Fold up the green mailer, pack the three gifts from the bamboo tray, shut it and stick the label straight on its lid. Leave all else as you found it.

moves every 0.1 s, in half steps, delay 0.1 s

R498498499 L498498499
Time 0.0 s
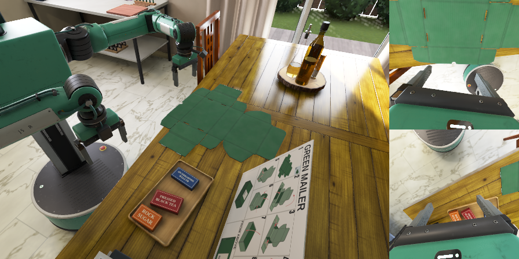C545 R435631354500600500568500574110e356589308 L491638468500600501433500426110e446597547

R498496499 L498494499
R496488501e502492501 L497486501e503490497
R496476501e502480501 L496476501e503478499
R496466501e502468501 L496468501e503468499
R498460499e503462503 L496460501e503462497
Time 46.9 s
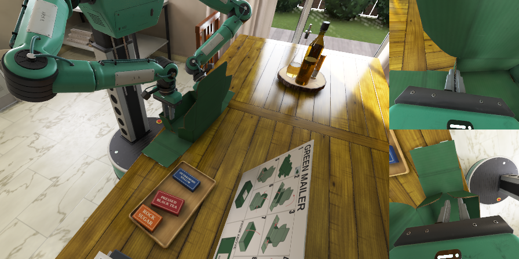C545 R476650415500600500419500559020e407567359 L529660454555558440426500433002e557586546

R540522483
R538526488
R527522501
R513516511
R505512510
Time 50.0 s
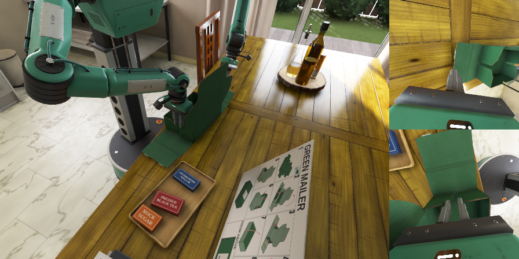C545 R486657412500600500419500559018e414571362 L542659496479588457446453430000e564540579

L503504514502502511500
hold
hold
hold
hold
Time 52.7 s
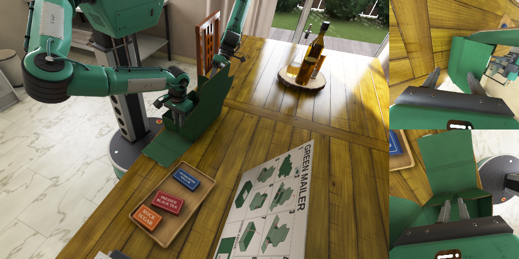C545 R486656412500600500419500559020e414570361 L523645471466581452453441434068e565551572

R496514501 L457536442499500497500
R497518501502500501487 L465544449496500492500
R497522501 L477548464504498476500
R497518501 L490546479514496461497
L500544487521492448500
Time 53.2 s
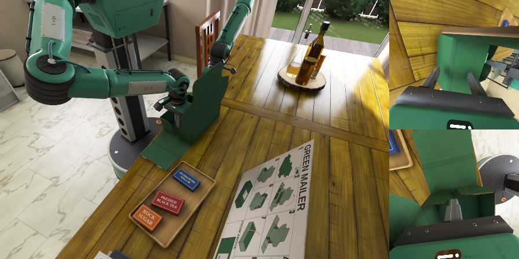C545 R486658412500600500419500559000e415571362 L513655456473584452449445434069e566563555

L506546489524490441494e481546406
L510548491525486437500e475546389
L517548495526482439493e465548385
L524548509528478446500e462544399
L535552515530478453497
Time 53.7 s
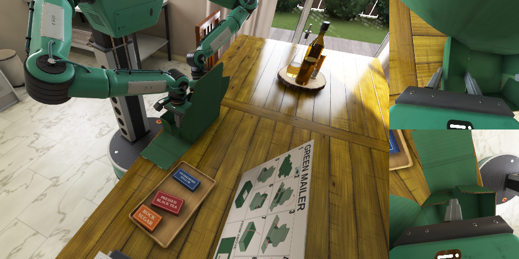C545 R486659412501600500419501559000e415571362 L513663453523592467440487421054e560575532

L536554513524484470500
L535552510
hold
hold
R500510500
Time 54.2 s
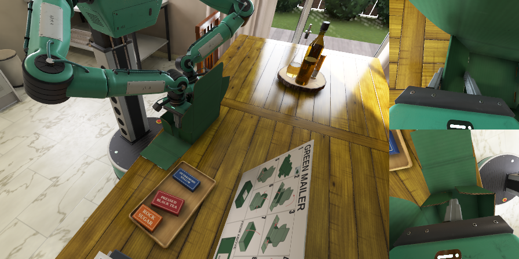C545 R485659412501600500419501559000e415572362 L514664453541588477446504416051e556579522

hold
hold
L534540517514494492485
L538538524512494491462
L538534529
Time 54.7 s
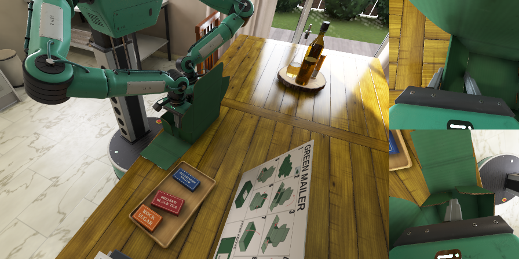C545 R486659412501600500419501559000e415571362 L515665454541588478446504416051e556579522

L538536535514496492490
L533536531506500496490
L524536522495504502490e507502528
L522538521497504501490e504504523
L520534520503502499460
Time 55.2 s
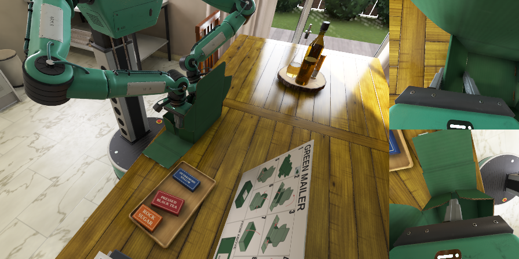C545 R486659411501600500419501559000e415571362 L517665455538588472443498418046e558578528

L518532519508498496460
L517528517508496496490
L517528517507498498490
L517528517506498500490
L517528517506498500490
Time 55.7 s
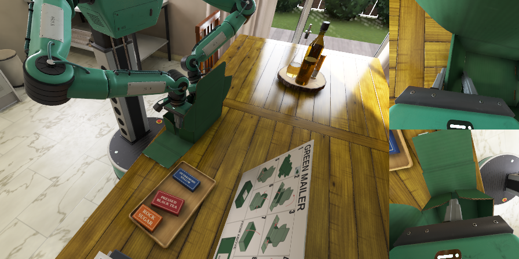C545 R486659411501600500419501559000e415571362 L518666456538588470442498419039e559578529

L515526516
hold
L516524514504498499490
L514524514
L514524514504498501490
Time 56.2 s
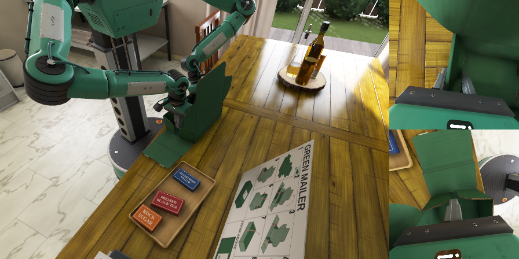C545 R486659411501600500419501559000e415571362 L518666456539588471442498418035e558578529

L514522514504498501490
L513522511504500499490
L513522511504500499490
L511520510504498501490
L511522510
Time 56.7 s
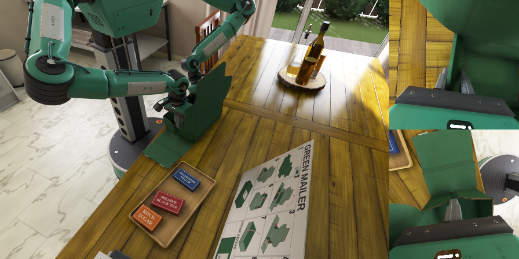C545 R486659411501600500419500559000e415571362 L518667456539588472442499418030e558578529

hold
L508524503502500501514
L499522491
L497522490504500501490
L509514510504500499471
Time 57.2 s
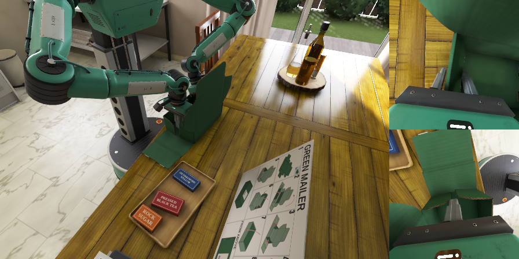C545 R486659412500600500419500559000e415571362 L518668455538588471443498418043e558579528

L512510519502500501490e504494512
L511510517503500499490
R495510502500500500500 L508510514503500499490
L507510511502500501490
L507510511502500501490
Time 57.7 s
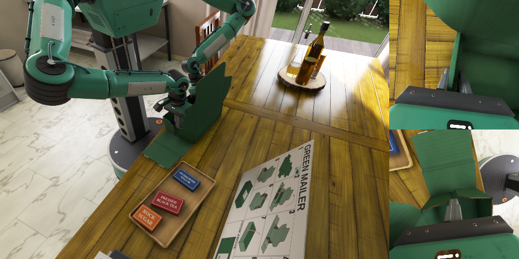C545 R486659411501600500419501559000e415571362 L519668456538588472443499418023e558579529

L505510510503500499490
hold
hold
L505508508502500501490
hold
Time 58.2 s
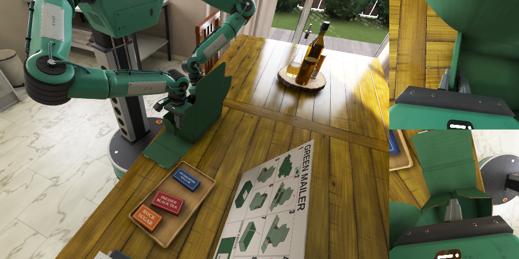C545 R486659411501600499419501559000e415571362 L519669457539588472443499418020e558579529

L502508505502500501492
L501508504502500501493
L499506502501500503495
L499506502501500503495
L498498499500500500500
